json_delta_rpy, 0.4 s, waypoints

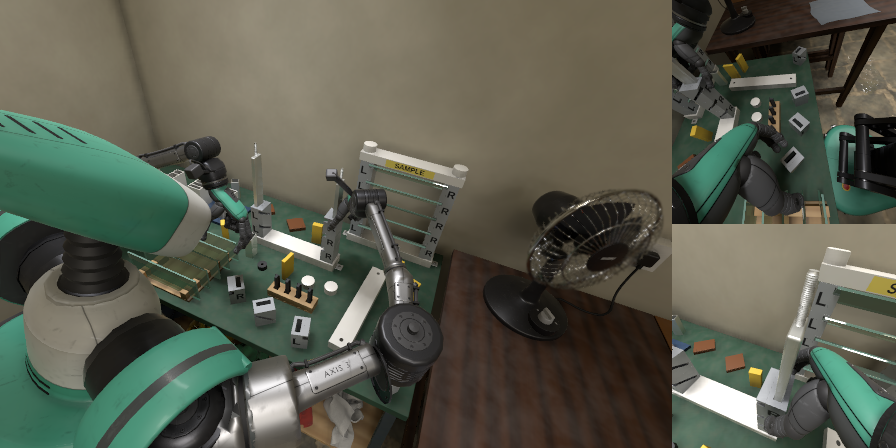R 651 2 172, -12 45 -89, 96 29 1, 64, tips 15 6 124, 24 85 126, 6 85 126, -10 42 59, -22 41 52. L 361 134 181, -45 4 -89, -56 76 32, 69, tips 15 -5 124, 23 -89 125, 6 -89 126, -10 -41 66, -21 -39 59. Base. Camera 54 -410 721, 65 45 -62, 63 -77 10

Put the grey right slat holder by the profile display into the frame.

{"right": {"position": {"x": 1.9, "y": -13.4, "z": 22.0}, "grip": 0.69, "thumb": {"thumb_x": 0.0, "thumb_y": 0.1, "thumb_z": 0.0}, "index": {"index_x": 0.0, "index_y": 2.1, "index_z": -0.1}, "middle": {"middle_x": 0.0, "middle_y": 2.7, "middle_z": -0.1}, "ring": {"ring_x": 0.0, "ring_y": -1.3, "ring_z": 7.1}, "little": {"little_x": 0.6, "little_y": -1.1, "little_z": 4.9}}, "left": {"position": {"x": 6.9, "y": 12.1, "z": -2.0}, "rotation": {"roll": -0.5, "pitch": -0.3, "yaw": 4.4}, "thumb": {"thumb_x": 0.2, "thumb_y": 0.3, "thumb_z": 0.0}, "index": {"index_x": 0.8, "index_y": 0.6, "index_z": 0.0}, "middle": {"middle_x": 0.0, "middle_y": -0.2, "middle_z": 0.0}, "ring": {"ring_x": 0.0, "ring_y": 0.1, "ring_z": -0.5}, "little": {"little_x": 0.3, "little_y": 0.1, "little_z": -0.4}}, "base": {"forward": 0.0, "left": 0.1, "turn_left": 0.0}}
